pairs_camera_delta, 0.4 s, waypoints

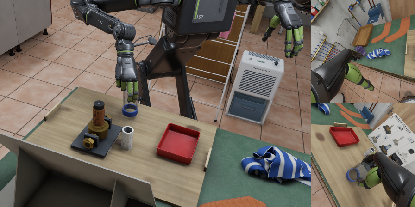R -92 -35 1193, -8 81 57, 20 58 -79, 49, tips 14 15 124, 24 80 125, 6 79 125, -10 43 56, -22 42 51. L 400 -191 1078, -12 81 58, -42 -57 70, 96, tips 15 12 123, 21 -106 124, 4 -106 125, -13 -107 122, -28 -104 102. Base. Camera 777, 12 -81 -57

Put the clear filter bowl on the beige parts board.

R: position x=+0 y=+3 z=+2 rotation rx=+0.0 ry=-0.9 rz=-0.4 grip=-14 thumb thumb_x=+2 thumb_y=+23 thumb_z=-5 index index_x=-1 index_y=-13 index_z=-2 middle middle_x=+0 middle_y=-11 middle_z=-2 ring ring_x=+0 ring_y=-1 ring_z=+0 little little_x=+1 little_y=+0 little_z=+0 | L: position x=+0 y=+0 z=+0 rotation rx=-0.1 ry=+0.0 rz=+0.0 | base forward=+0 left=+0 turn_left=+0.0
